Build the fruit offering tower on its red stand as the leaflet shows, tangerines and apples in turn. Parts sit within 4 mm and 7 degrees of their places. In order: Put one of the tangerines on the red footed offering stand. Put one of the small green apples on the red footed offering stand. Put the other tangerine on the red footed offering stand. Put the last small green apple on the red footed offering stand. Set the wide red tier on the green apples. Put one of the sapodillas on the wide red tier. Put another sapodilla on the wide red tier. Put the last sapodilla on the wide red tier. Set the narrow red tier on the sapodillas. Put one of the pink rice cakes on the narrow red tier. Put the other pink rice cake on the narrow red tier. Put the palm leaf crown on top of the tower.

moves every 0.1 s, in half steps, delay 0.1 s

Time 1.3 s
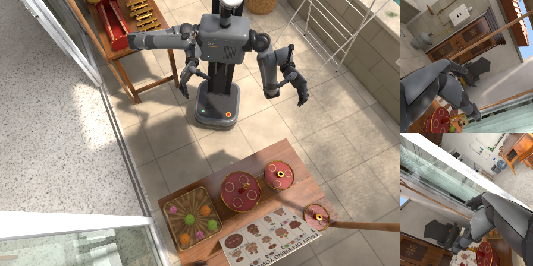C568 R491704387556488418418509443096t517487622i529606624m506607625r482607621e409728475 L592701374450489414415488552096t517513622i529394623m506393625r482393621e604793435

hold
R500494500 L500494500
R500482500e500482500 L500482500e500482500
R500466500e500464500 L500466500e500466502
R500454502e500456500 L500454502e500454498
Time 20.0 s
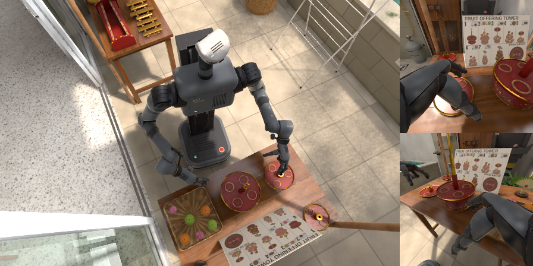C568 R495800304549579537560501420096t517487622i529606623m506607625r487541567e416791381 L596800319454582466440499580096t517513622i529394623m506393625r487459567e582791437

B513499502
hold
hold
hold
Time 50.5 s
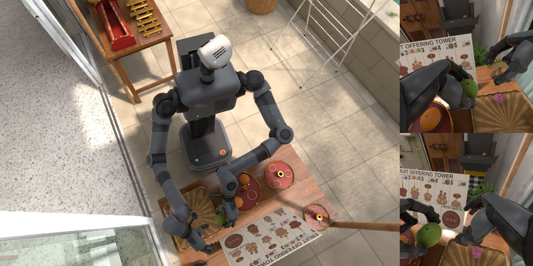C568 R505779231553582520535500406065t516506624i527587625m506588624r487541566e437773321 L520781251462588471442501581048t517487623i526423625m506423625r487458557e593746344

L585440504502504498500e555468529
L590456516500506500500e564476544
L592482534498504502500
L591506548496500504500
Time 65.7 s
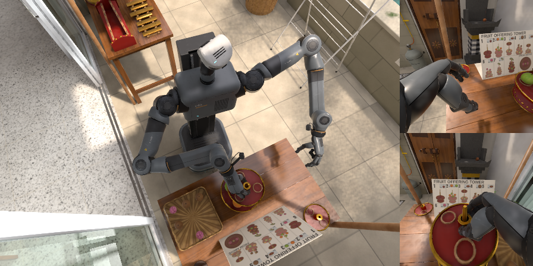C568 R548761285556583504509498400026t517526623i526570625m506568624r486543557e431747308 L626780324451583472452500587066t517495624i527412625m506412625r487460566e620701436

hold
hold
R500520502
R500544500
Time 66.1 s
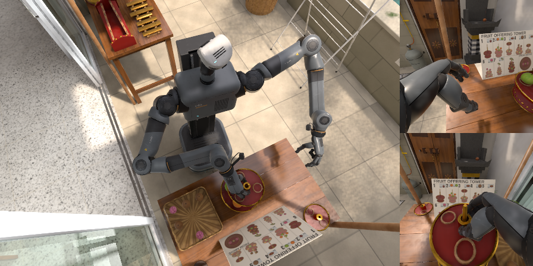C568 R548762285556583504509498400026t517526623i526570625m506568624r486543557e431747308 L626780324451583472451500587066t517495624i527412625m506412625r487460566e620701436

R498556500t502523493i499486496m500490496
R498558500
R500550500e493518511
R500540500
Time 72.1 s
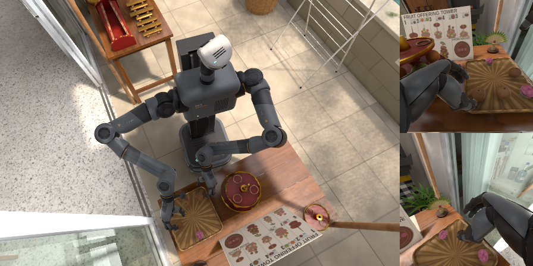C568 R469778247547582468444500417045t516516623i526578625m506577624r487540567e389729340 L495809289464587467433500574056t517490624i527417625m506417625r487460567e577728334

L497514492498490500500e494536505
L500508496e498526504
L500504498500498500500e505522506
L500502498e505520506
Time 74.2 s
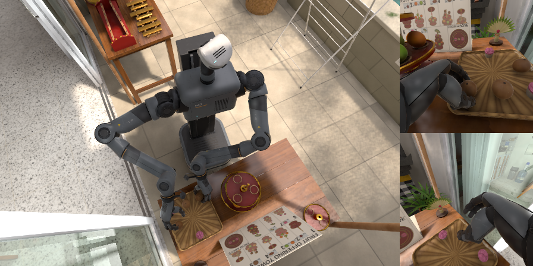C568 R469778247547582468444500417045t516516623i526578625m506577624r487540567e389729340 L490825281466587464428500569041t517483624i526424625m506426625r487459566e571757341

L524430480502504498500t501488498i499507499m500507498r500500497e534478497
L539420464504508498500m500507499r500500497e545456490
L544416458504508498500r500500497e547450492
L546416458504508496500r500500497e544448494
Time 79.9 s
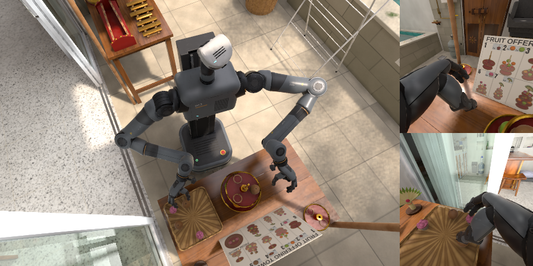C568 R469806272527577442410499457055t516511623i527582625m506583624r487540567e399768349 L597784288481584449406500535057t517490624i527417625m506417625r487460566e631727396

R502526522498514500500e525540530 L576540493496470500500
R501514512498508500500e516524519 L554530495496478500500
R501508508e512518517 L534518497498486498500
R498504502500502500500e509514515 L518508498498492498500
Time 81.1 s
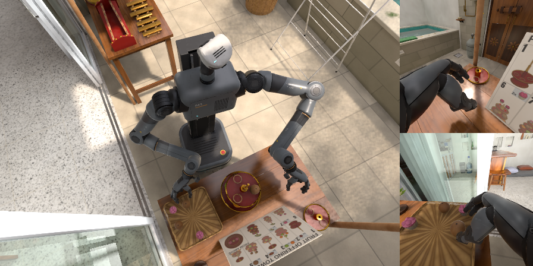C568 R470817275520576438405499469055t516511623i527582625m506583624r487540567e410784360 L616794286494583444401500511057t517490624i527417625m506417625r487460566e631732394

R508536481t500507500i499492500m500492500e523516506
R505530487i499489500m500489500
R501518494t500505500i500495500m500495500
Rt500503500i500501500m500495500
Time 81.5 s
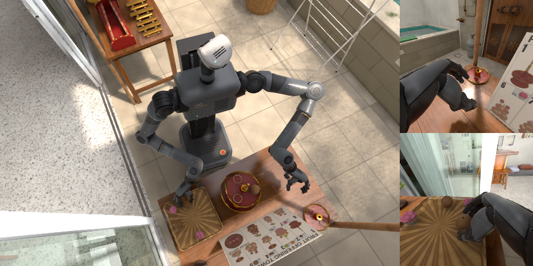C568 R472825271520576437405499469043t516516623i526576625m506576624r487540567e416788361 L616794286494583444401500511057t517490624i527417625m506417625r487460566e631732394

Ri500499500m500500499
Rt501506499i500496499m500498499r500500498
Rt501511499i499493499m500496499r500500497
hold
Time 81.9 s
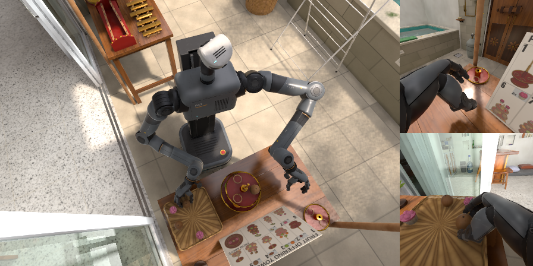C568 R472825270520575437405499469040t517518623i526574625m506574624r487540566e416788361 L616794286494583444401500511057t517490624i527417625m506417625r487460566e631732394

R500496500t500511498i499493499m500494499r500500497
R504476502500498500500t500511498m500494499r500500497
R510454503500496500500i499493499m500494499
R531438509500488500500t501511498r500500497
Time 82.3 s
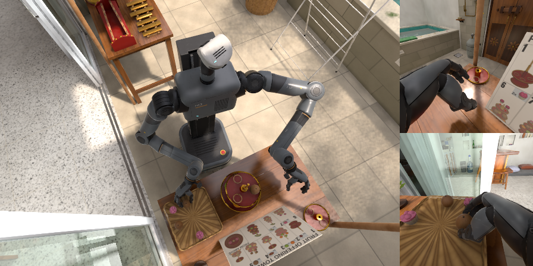C568 R473823271520576438405499469037t516519623i526573624m506572624r487540562e416788361 L616794286494583444401500511057t517490624i527417625m506417625r487460566e631732394

R554428515500480500500e504496478
R564426518502476500500e509498471
R568430520502476500500r500501498e517500470
R570432520500474500500e523500468
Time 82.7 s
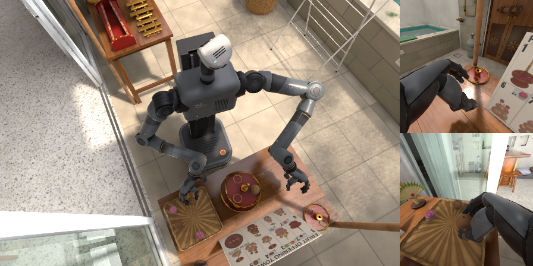C568 R485807274530576442411500454036t516519623i526572624m506572624r487540559e418788355 L616794286494583444401500511057t517490624i527417625m506417625r487460566e631732394

R568432520500474500500e525500466
R568432522500474500500r500501498e533500463
R570432522500474500500e538500460
R572434519500474500500e542498458
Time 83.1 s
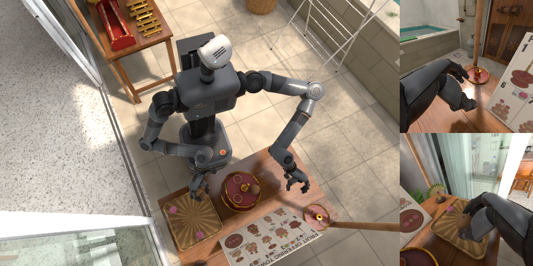C568 R501791279540576449422499438036t516519623i526572624m506572624r487542557e425788347 L616794286494583444401500511057t517490624i527417625m506417625r487460566e631732394

R572436521502472500500e546496458
R575442527502470500500e547496462
R575448531500468500500e547494463
R578460537498468500500e543494470
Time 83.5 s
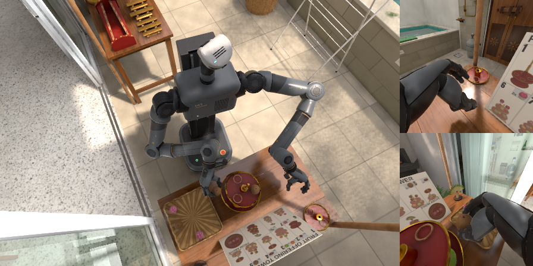C568 R516779284548577458435500424036t516519623i526572624m506572624r486542556e433787340 L616794286494583444401500511057t517490624i527417625m506417625r487460566e631732394

R577474545500468498500e538496480
R569486546500468498500e527498487
R558492543500470498500e517498492
R541496532500478498500e510500497
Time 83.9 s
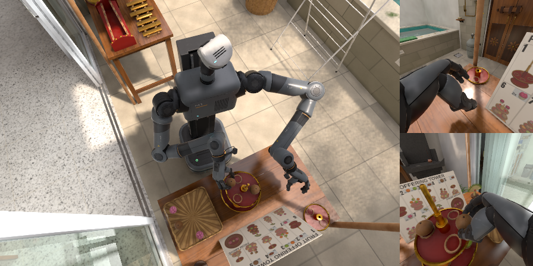C568 R535773294558577472457499409036t516519623i526572624m506572624r486542556e443786334 L616794286494583444401500511057t517490624i527417625m506417625r487460566e631732394

R524498522500486498500e504500500
R511500511500492498500
R507500505
hold
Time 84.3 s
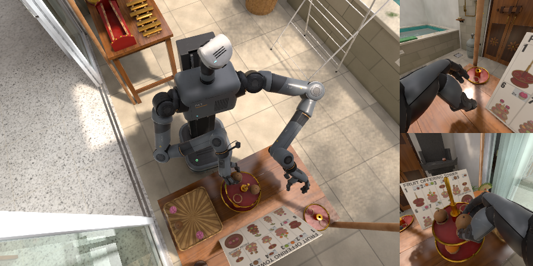C568 R540773299561576478466500406036t516519623i526572624m506572624r486542556e443786334 L616794286494583444401500511057t517490624i527417625m506417625r487460566e631732394

hold
hold
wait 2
R504516496500498500500
R507532491
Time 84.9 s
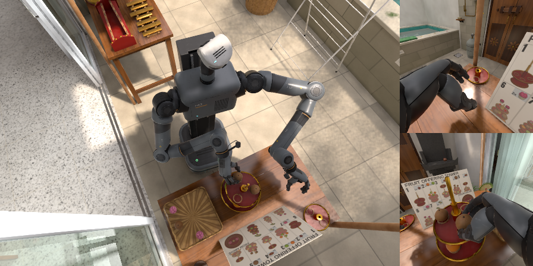C568 R540773299562576478467500406036t516519623i526572624m506572624r486542556e443786334 L616794286494583444401500511057t517490624i527417625m506417625r487460566e631732394

R507534493
R504528498t501508499i500496499m500496499
R500518500t500503500i500498500m500499500
Rt500499500i500501500m500501500
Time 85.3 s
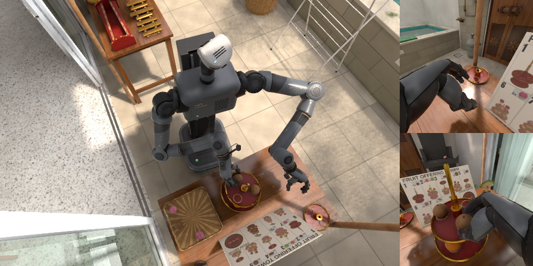C568 R541780298561576478467500406036t516519623i526572624m506572624r486542556e441787336 L616794286494583444401500511057t517490624i527417625m506417625r487460566e631732394

Rt500499500i500501500
Rt500498500i500502500m500502500
Rt500498500i500502500m500502500
Rt500495500i501506500m500507500r500499502
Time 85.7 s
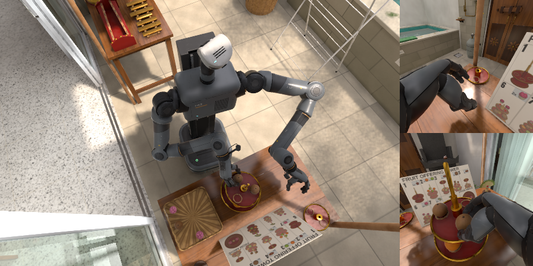C568 R541780298562576478467500406041t516517623i526575625m506574624r486542556e441787337 L616794286494583444401500511057t517490624i527417625m506417625r487460566e631732394

Rt500492500i501509500m500509500r500499505
Rt501495500i501507500r500498506
Rr500499506
Rr500499505
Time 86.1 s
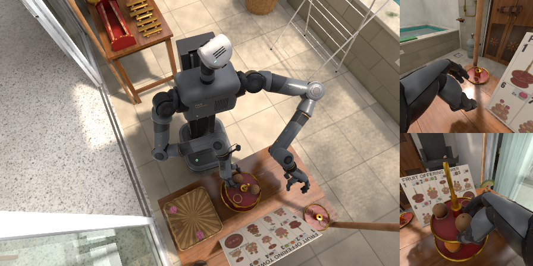C568 R541780298562576478467500406056t516510624i527583625m506583624r487540562e441787337 L616794286494583444401500511057t517490624i527417625m506417625r487460566e631732394

Rr500500504
R498496500
R488476503
R476458502e499492488
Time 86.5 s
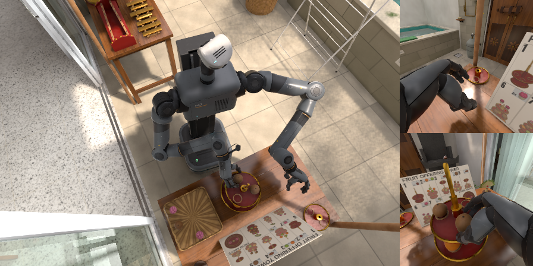C568 R541780298562576478467500406056t517510623i527583625m506583624r487540566e441787337 L616794286494583444401500511057t517490624i527417625m506417625r487460566e631732394

R458462484500506504500e487490487
R440478459501512506500e473490492
R429500446499516506500e456490504
R424518441497516508500e443490513
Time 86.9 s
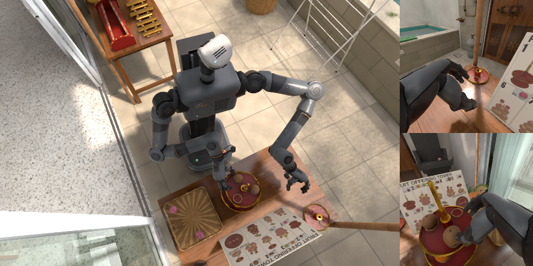C568 R530773292558577475462499408056t517510623i527583625m506583624r487540566e437785335 L616794286494583444401500511057t517490624i527417625m506417625r487460566e631732395

R422530443497514506500e436490522
R423538447496512504500e433490530
R421542449496512504500e433488536
R421544451496512504500e437484538
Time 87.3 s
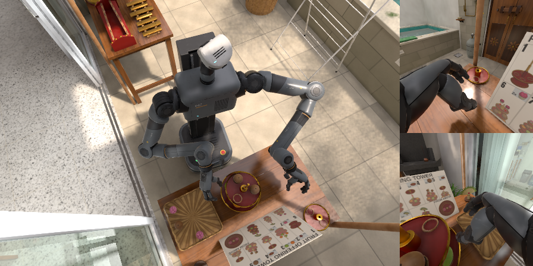C568 R513780279552579468453495412056t517510623i527583625m506583624r487540566e423783340 L616794286494583444401500511057t517490624i527417625m506417625r487460566e631732395

R421544455496510504500e441482538
R421544455496510504500e447482537
R421546455496510504500e453480535
R421546455496510504500e459480532
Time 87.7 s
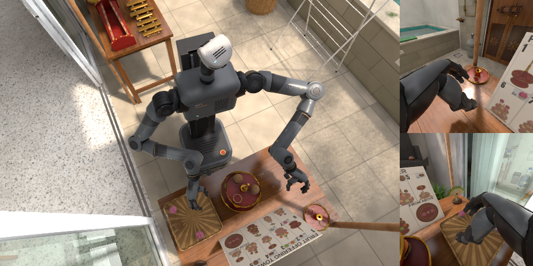C568 R495790269546580462446491416056t517510623i527583625m506583624r487540566e410779348 L616794286494583444401500511057t517490624i527417625m506417625r487460566e631732395

R419546455496510504500e465482529
R421546455496510504500e470484527
R421546455496510504500e476486522
R421546455496510504500e482488518
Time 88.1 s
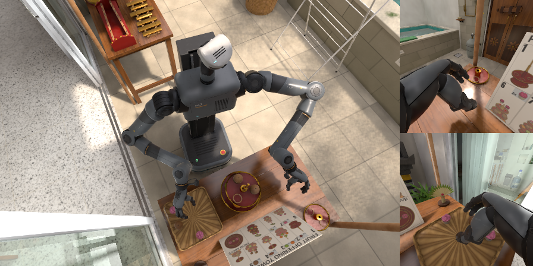C568 R477801259541581457441488420056t517510623i527583625m506583624r487540566e402775355 L616794286494583444401500511057t517490624i527417625m506417625r487460566e631732395

R426544459496510504500e487492513
R434538462496508502500e491494509
R453528474496506502500e495496507
R470516483
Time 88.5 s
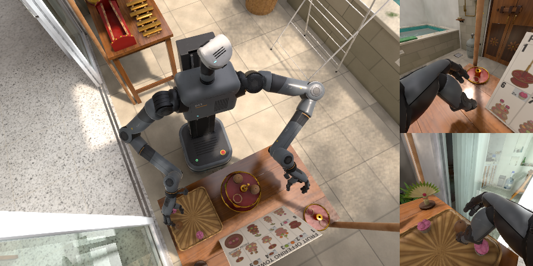C568 R461810250536581453436484424056t517510623i527583625m506583624r487540566e399773358 L616794286494583444401500511057t517490624i527417625m506417625r487460566e631732395

R483508492
R492504497500502500500
R496502498
hold
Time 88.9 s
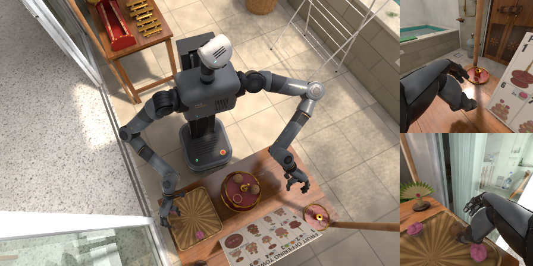C568 R458811248535580452435483426056t517510623i527583625m506583624r487540566e398772358 L616794286494583444401500511057t517490624i527417625m506417625r487460566e631732394

hold
hold
R509520489
R516540480
R518544478
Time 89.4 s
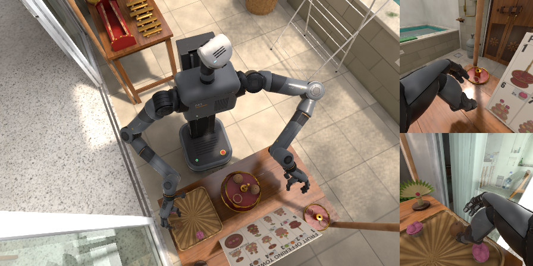C568 R459815247535580452435484426056t517510623i527583625m506583624r487540566e400773357 L616794286494583444401500511057t517490624i527417625m506417625r487460566e631732394

R514542481t500503500i500497500m500497500
R511536485t500509500i499492500m500492500e521516488
R507530491t500502500i500499500m500498500e515510491
R504518496498500502500t500505500i500498500m500498500r500500499e510506495
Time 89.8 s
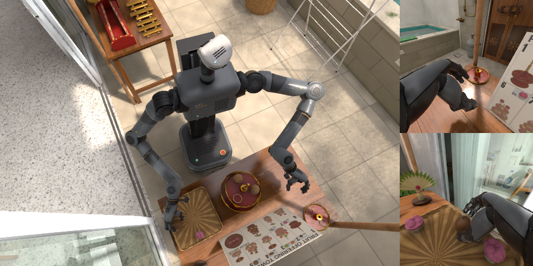C568 R462823243535580452435483426047t517515624i526578625m506578625r487540566e406778354 L616794286494583444401500511057t517490624i527417625m506417625r487460566e631732394

Rt500501500i500498500m500498500r500500501
R500500500500500500500t500504500i500495500m500495500
Rt500504500i500495500m500495500r500500501
Rt500504500i500495500m500495500
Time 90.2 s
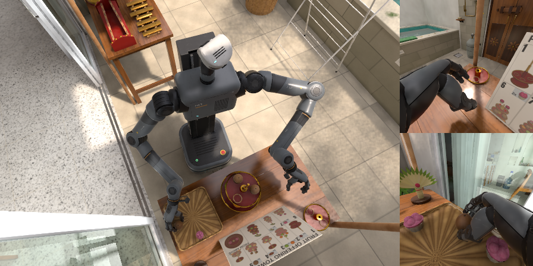C568 R462825242534580451435483426042t517517624i526576625m506575625r487540567e407779354 L616794286494583444401500511057t517490624i527417625m506417625r487460566e631732394

Rt500502500i500499500m500499500
R502496500t500506499i500498499m500498499r500500498
R504476502t501511498i500496499m500497498r500500497
R511452505500496500500t501512498i500495499m500496498r500500497
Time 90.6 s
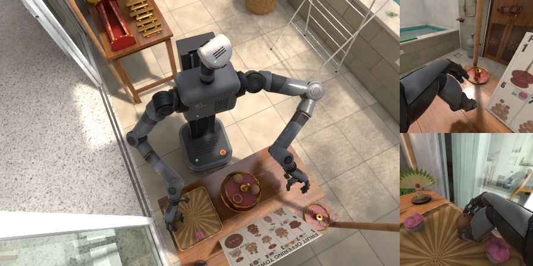C568 R462824242534580451435483426039t517518624i526575624m506574624r487540566e407779354 L616794286494583444401500511057t517490624i527417625m506417625r487460566e631732394

R536440517500488500500t501512498i499494499m500494499r500500497
R561438526500482500500i499493499r500500497e489482487
R575438529500478500500r500500497e492482481
R577440531500476500500r500500497e496486478
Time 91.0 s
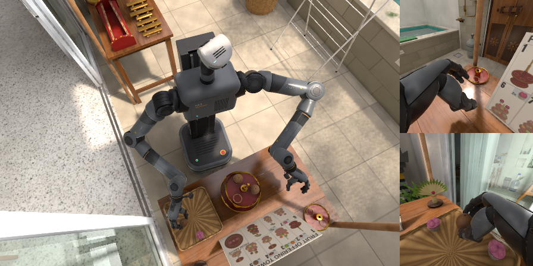C568 R472811246539580455443482420037t517520623i526574624m506573624r487540562e404776352 L616794286494583444401500511057t517490624i527417625m506417625r487460566e631732394

R577444533500474500500e500490478
R577442531500474500500r500501497e506490473
R577442531502476500500e509490471
R577442531502476500500e513490467
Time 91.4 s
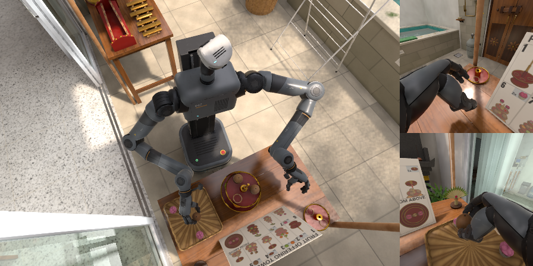C568 R490798253547580463459482410036t517520623i526573624m506573624r487541559e404774347 L616794286494583444401500511057t517490624i527417625m506417625r487460566e631732395

R579444533500474500500r500501498e517490464
R577444533500474500500e521492462
R577444533500476498500e526492459
R579446533500476498500
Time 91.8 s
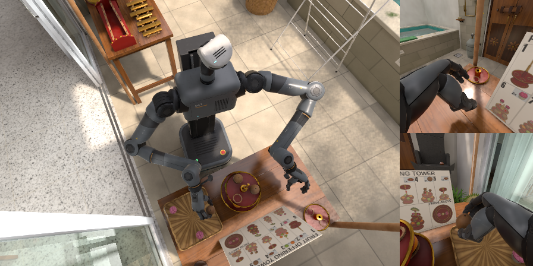C568 R508786261553581473477483404036t517520623i526573624m506573624r487542556e408772339 L616794286494583444401500511057t517490624i527417625m506417625r487460566e631732394

R581448533500474500500
R582454535502474500500
R580464535502476500500e544494460
R573474533500480500500e543494464
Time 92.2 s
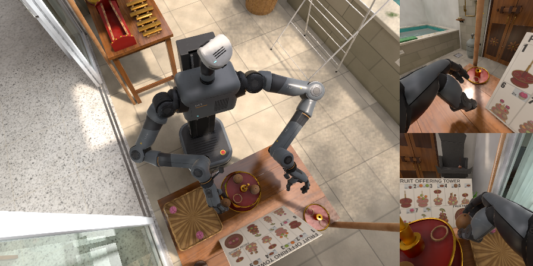C568 R526775269557580484496483402036t517520623i526573624m506573624r487542556e417771330 L616794286494583444401500511057t517490624i527417625m506417625r487460566e631732394

R555484525500486500500
R534492517500490498500
R517496508500494498500
R508498503
